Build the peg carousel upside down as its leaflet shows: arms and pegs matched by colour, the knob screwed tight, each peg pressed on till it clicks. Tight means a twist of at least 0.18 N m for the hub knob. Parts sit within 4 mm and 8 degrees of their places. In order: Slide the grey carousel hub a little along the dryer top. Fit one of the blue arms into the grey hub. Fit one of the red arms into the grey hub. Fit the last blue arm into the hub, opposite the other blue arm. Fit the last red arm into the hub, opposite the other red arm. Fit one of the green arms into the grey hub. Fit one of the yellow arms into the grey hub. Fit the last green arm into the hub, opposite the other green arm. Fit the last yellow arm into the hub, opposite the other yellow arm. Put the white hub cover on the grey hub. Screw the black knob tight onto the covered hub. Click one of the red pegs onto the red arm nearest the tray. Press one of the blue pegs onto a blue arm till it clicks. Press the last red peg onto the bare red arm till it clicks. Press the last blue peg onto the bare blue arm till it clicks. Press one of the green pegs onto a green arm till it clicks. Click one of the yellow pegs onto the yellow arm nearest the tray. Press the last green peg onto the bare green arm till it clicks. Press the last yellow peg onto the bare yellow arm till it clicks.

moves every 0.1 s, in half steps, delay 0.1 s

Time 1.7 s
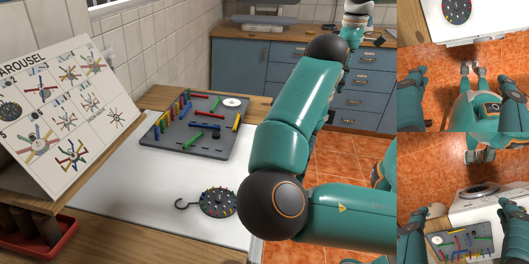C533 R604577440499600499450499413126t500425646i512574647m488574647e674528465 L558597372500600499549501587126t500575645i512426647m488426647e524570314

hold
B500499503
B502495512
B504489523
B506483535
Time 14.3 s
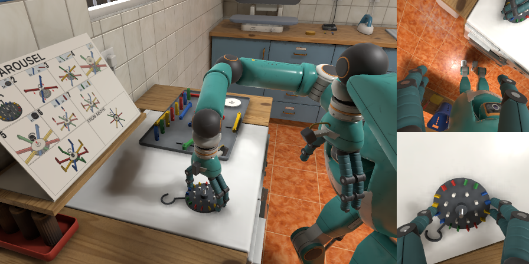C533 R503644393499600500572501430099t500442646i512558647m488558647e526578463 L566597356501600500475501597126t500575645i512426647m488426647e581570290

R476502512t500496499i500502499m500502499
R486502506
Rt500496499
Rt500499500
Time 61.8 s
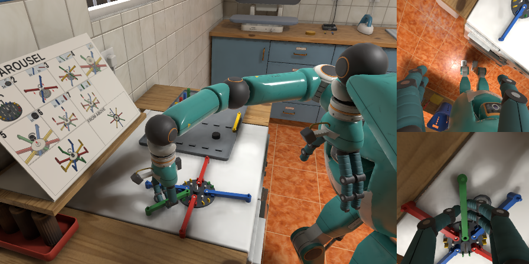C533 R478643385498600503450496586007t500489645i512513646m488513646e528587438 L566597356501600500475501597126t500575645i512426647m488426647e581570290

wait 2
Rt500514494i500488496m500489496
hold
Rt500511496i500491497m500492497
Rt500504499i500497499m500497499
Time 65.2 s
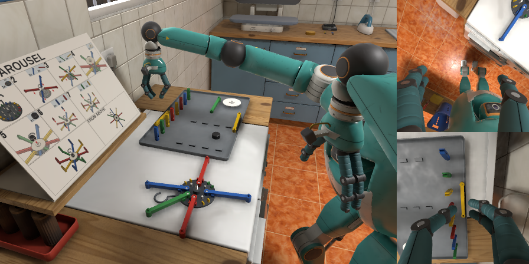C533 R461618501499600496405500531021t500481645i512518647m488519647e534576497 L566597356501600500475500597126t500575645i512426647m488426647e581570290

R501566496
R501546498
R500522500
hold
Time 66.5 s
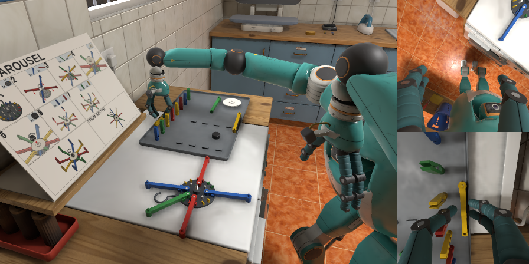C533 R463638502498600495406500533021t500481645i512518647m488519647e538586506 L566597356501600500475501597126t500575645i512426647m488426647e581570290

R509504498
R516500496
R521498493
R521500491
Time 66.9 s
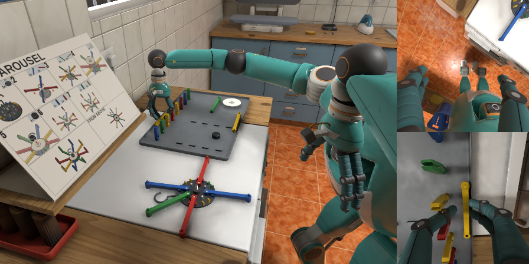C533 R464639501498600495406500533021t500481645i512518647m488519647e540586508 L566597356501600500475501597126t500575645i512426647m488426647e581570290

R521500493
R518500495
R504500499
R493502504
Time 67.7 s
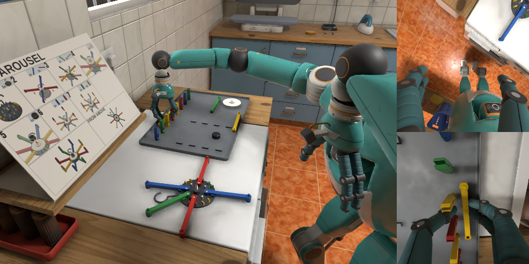C533 R467641500498600495406500533021t500481645i512518647m488519647e542586511 L566597356501600500475501597126t500575645i512426647m488426647e581570290

R500508500
hold
hold
hold
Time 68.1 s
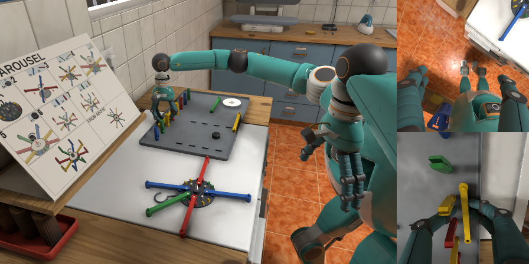C533 R467642500498600495406500533021t500481645i512518647m488519647e542586511 L566597356501600500475501597126t500575645i512426647m488426647e581570290

Rt500504501i500494500m500494500
hold
Rt500504500m500494499
Rt500506500i500495500m500495500
Rt500506498i500495498m500495498
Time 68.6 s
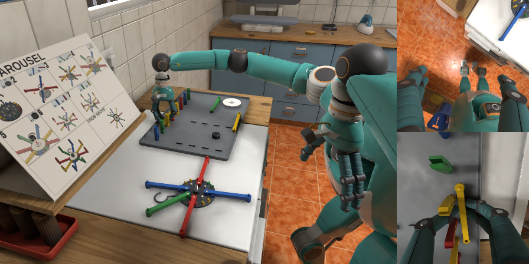C533 R467642500498600495406500533011t500484646i512513647m488513647e542586511 L566597356501600500475501597126t500575645i512426647m488426647e581570290

Rt500512495i500490496m500490496
Rt500516492i500487494m500487494
Rt500513493i500490495m500489495
Rt500513494i500489496m500489496
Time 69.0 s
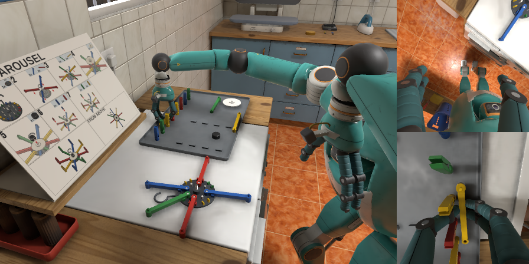C533 R467642500498600495406500533007t500487645i512511646m488511646e542586511 L566597356501600500475501597126t500575645i512426647m488426647e581570290

hold
Rt500515493i500488495m500488495
hold
Rt500515494
Rt500514494
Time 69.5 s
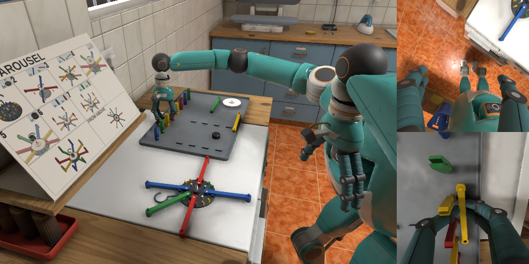C533 R467642500498600495406500533007t500487645i512511646m488511646e542586511 L566597356501600500475501597126t500575645i512426647m488426647e581570290

hold
hold
R498468501
R493432502e494468486
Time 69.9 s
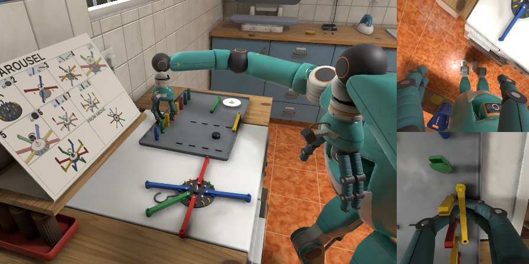C533 R467642500498600495406500533007t500487645i512511646m488511646e542586511 L566597356501600500475501597126t500575645i512426647m488426647e581570290

R493402502i500489496m500489496
R500396494502506501500
R519420462502532501500
R537450429502558501500t500513494
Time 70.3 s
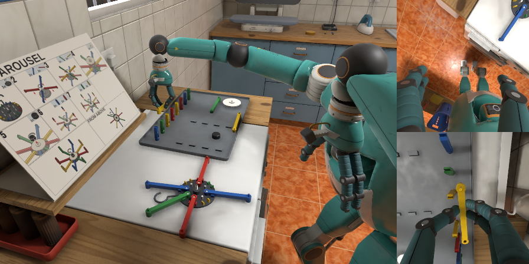C533 R466624500498600495406500535007t500487645i512511647m488511646e541578508 L566597356501600500475501597126t500575645i512426647m488426647e582570290

R545482413502572499500t500512495
R547504409502576499500i500490496
R544516411501580498500m500490496
R544516411498584499500
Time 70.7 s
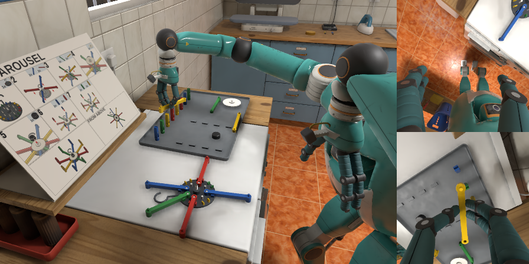C533 R475618482496600498434499575007t500487645i512511647m488511647e544576512 L566597356501600500475501597126t500575645i512426647m488426647e582570290

R536518408498588499500t500512495e488498484 Le502500501
R527522406499590498500
R516524401499592498500
R506524400498592499500
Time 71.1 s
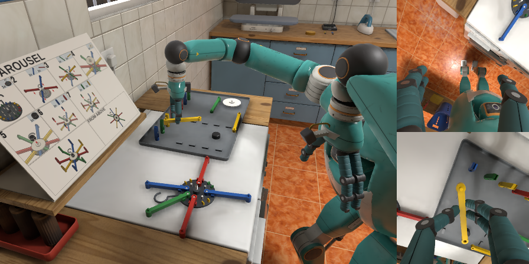C533 R483623461497600500494500600007t500487645i512511647m488511647e541576508 L566597356501600500475501597126t500575645i512426647m488426647e582570290

R504530397498592499500
R503530393498590499500
R502530397498580499500
R502530405498568499500
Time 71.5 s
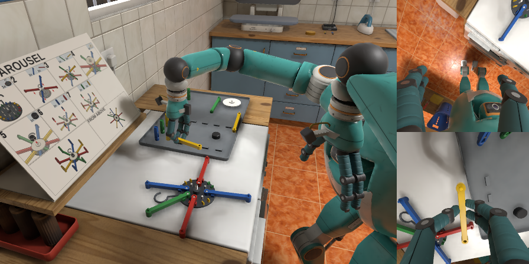C533 R484629438499600501559500581007t500487645i512511647m488511647e532579494 L566597356501600500475501597126t500575645i512426647m488426647e582570290

R502532426498548499500
R503534451498528499500
R502526478499514502500
R500510494
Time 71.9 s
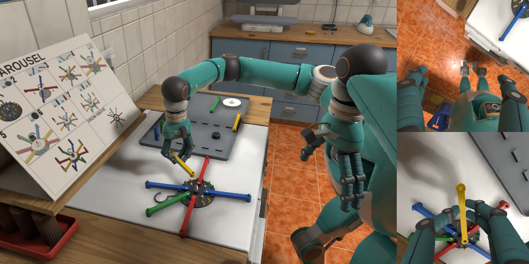C533 R485636422500600501584500553007t500487645i512511647m488511647e528583482 L566597356501600500475501597126t500575645i512426647m488426647e582570290

hold
R500500500498500499500
hold
hold
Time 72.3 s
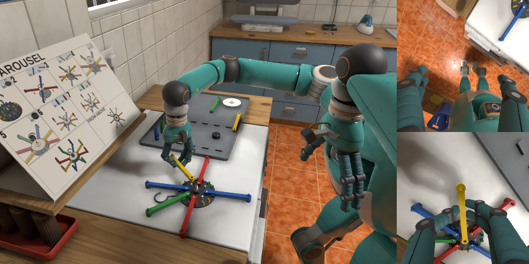C533 R485637421499600500586501551007t500487645i512511647m488511647e527584481 L566597356501600500475501597126t500575645i512426647m488426647e582570290

R500502500501500498500
R498508501504502493500
R498514501505504489500
R498516499
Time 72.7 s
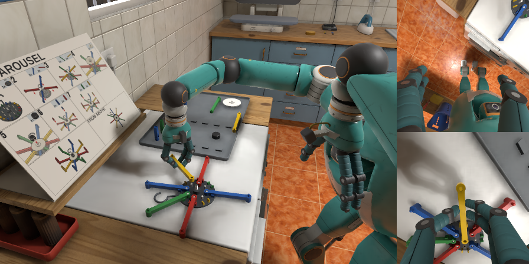C533 R485638421502600501586498551007t500487645i512511647m488511647e527584480 L566597356501600500475501597126t500575645i512426647m488426647e582570290

R500516500501502498500
R500514500e500502500
R500514500e500500500
R500512500
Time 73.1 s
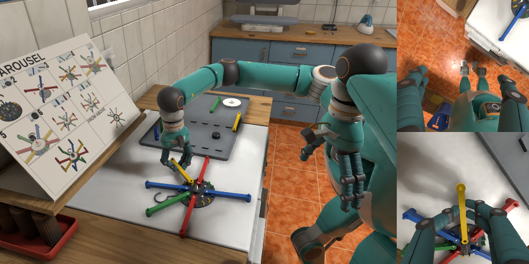C533 R485641421505600502587495549007t500487645i512511647m488511647e527586478 L566597356501600500475501597126t500575645i512426647m488426647e582570290

R500512500
hold
Rt500511496
hold
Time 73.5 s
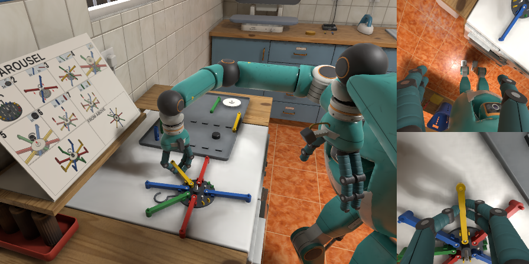C533 R484644421505600502587495549007t500487645i512511647m488511647e527586478 L566597356501600500475501597126t500575645i512426647m488426647e582570290

hold
Rt500506498i500495498m500495498
R500498500t500500499i500500501m500499500
Rt500499500i500502500m500502500
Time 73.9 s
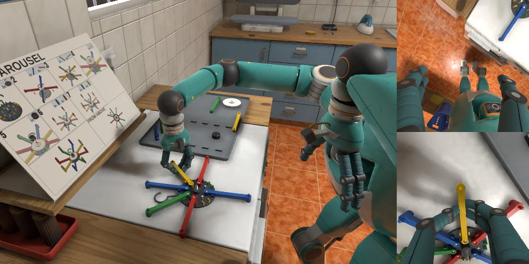C533 R484644421505600502587495549007t500487646i512511647m488511647e527586478 L566597356501600500475501597126t500575645i512426647m488426647e582570290

R499492502t500498500i500503500m500503500
R503468505t500497500i500504500m500504500
R506446516t500492500i500509500m500508500
R515448548500506500500t500491500i500510500m500510500
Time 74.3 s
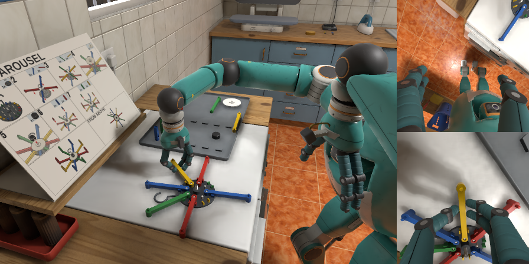C533 R485640422505600502587495549013t500484646i512514647m488514647e527585479 L566597356501600500475501597126t500575645i512426647m488426647e582570290

R526460582502514501500
R533480605502520501500
R535496612499524502500
R537502612499526502500
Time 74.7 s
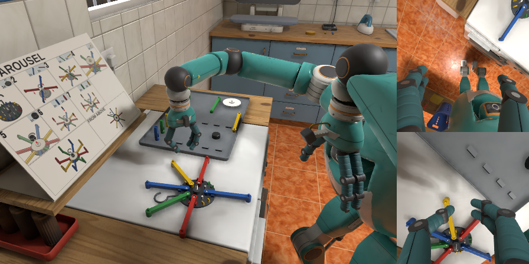C533 R490632437504600502591495541031t500475646i512523647m488523647e532580494 L566597356501600500475500597126t500575645i512426647m488426647e582570290

R537502612502526501500
R535502610502528501500e570478582
R535502612502530501500
R537502612502530501500
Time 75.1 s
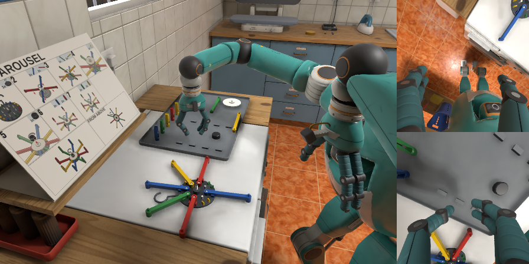C533 R498632462503600502598497522032t500475646i512524647m488524647e547577515 L566597356501600500475500597126t500575645i512426647m488426647e582570290

R537502610502530501500
R537500612502530501500
R535502612502530501500
R535502612502530501500
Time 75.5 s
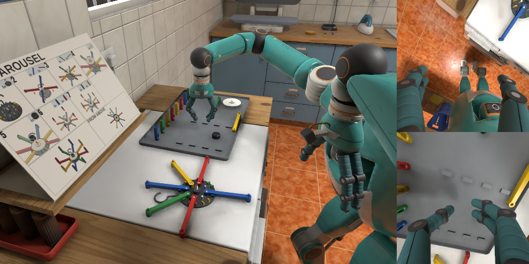C533 R506632487502600503600498498032t500475646i512524647m488524647e565572529 L566597356501600500475500597126t500575645i512426647m488426647e582570290

R535502610502528501500
R535502610504524501500
R535502610504524501500
R533502597502520501500e556484510
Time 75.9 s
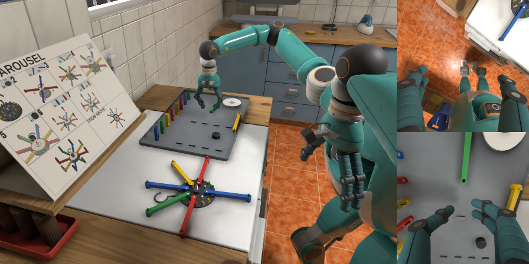C533 R514633512502600504597499477032t500475646i512524647m488524647e582566535 L566597356501600500475500597126t500575645i512426647m488426647e582570290

R526506582500514500500e541492508
R518514559500510500500e526496503 Le496506501
R512518539502506501500
R505514518
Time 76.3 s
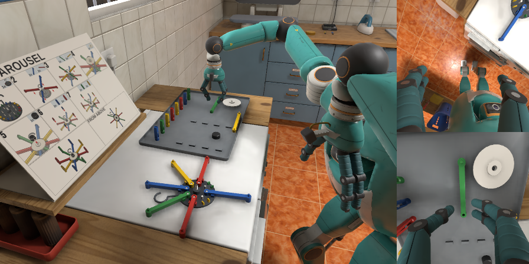C533 R521634530502600504594500465032t500475646i512524647m488524647e592563536 L566597356501600500475500597126t500575645i512426647m488426647e582570290

hold
hold
hold
hold
R502514501t500505500i500494500m500494500
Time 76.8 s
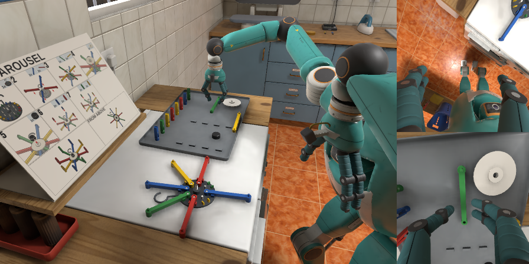C533 R521636533501600505593500464032t500475646i512524647m488524647e593563536 L566597356501600500475501597126t500575645i512426647m488426647e581570290

R504530501
R502530501t500505500i500494500
R500524500t500505500i500494500m500494500
R500516500498500499500t500505500i500494500m500494500
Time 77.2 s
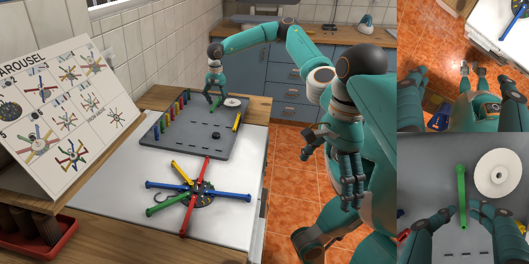C533 R522640533501600505593500464022t500480646i512518647m488519647e592563536 L566597356501600500475501597126t500575645i512426647m488426647e581570290

R500510500t500505500i500494500m500494500
Rt500505500i500495500m500494500
Rt500501499i500498499m500498499
Rt500508497i500493497m500494498
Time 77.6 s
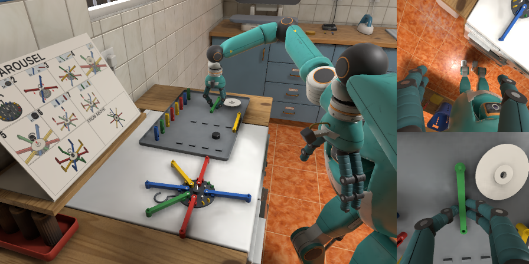C533 R522643533502600504593500464010t500485646i512513647m488513647e591563536 L566597356501600500475501597126t500575645i512426647m488426647e581570290

Rt500515493i500488494m500489495
Rt500517493i500487495m500488495
Rt500516493i500487495m500488495
Rt500515493
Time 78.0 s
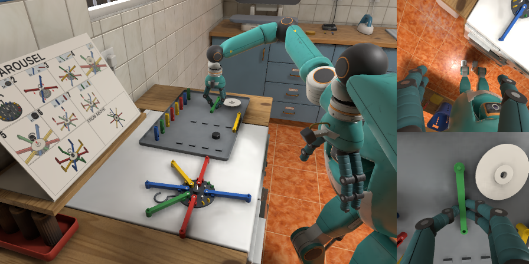C533 R522643533502600504593500464007t500487645i512511646m488511646e591563536 L566597356501600500475501597126t500575645i512426647m488426647e581570290

hold
R501496498t500514494i500488495
R499472487
R498450470502502501500
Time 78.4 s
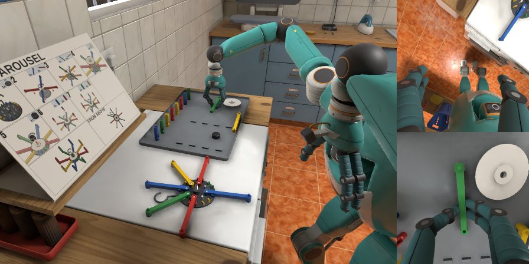C533 R522643533502600504593500464007t500487645i512511647m488511646e591563536 L566597356501600500475501597126t500575645i512426647m488426647e581570290

R497458437500508500500t500513494m500489495
R496476403500512500500i500489495
R495492386500516500500
R495498380499518502500m500490496
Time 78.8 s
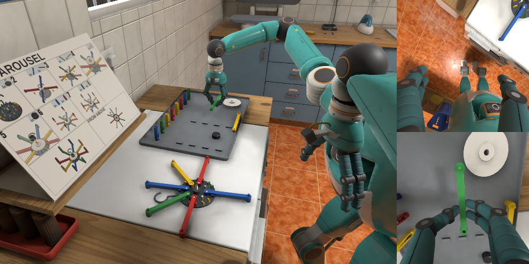C533 R521634519502600504591500460007t500487645i512511647m488511646e590563536 L566597356501600500475501597126t500575645i512426647m488426647e581570290

R495500378498518501500
R495500378498520501500
R495500378498522501500
R493498379498524501500e419526471
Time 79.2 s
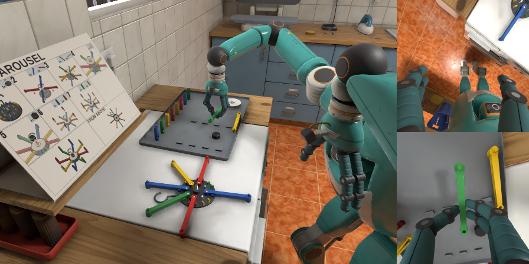C533 R520634492501600503585501447007t500487645i512511646m488511646e578567534 L566597356501600500475501597126t500575645i512426647m488426647e581570290

R493498377498524501500
R494498376498522501500
R495502378498522501500
R495500378498524501500
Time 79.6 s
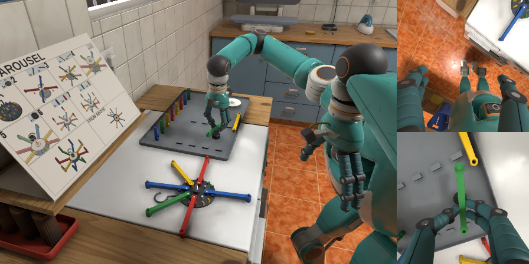C533 R518634465501600502575500433007t500487645i512511646m488511646e559573525 L566597356501600500475501597126t500575645i512426647m488426647e581570290

R495500380498522501500e420516421
R493500377497520503500
R495498378497520503500
R497500381498518501500
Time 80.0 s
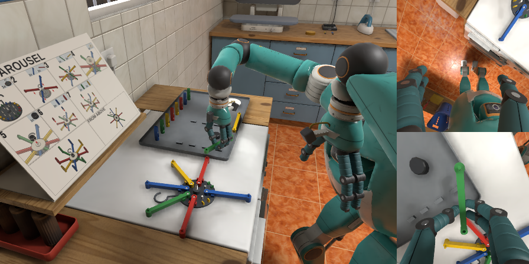C533 R517634438500600501563500422007t500487645i512511646m488511646e540578507 L566597356501600500475501597126t500575645i512426647m488426647e581570290

R495502393499516502500
R497504408499512502500
R499512431498508501500
R498518456
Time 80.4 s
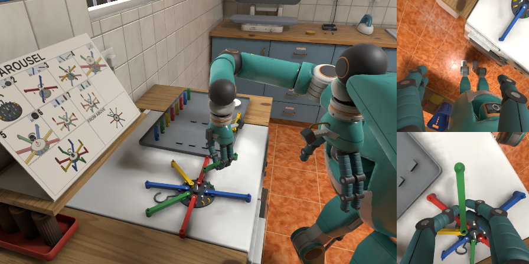C533 R516635414500600501553501415007t500487645i512511646m488511646e529580486 L566597356501600500475501597126t500575645i512426647m488426647e581570290

R499512481
R499504496500500500500
R500500500
hold
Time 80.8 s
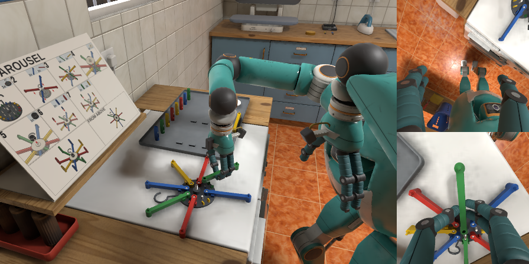C533 R515637408500600500551500414007t500487645i512511646m488511646e528582481 L566597356501600500475501597126t500575645i512426647m488426647e582570290

hold
hold
R502508501493502496500
R504516499490504491500
R504518499493504494500
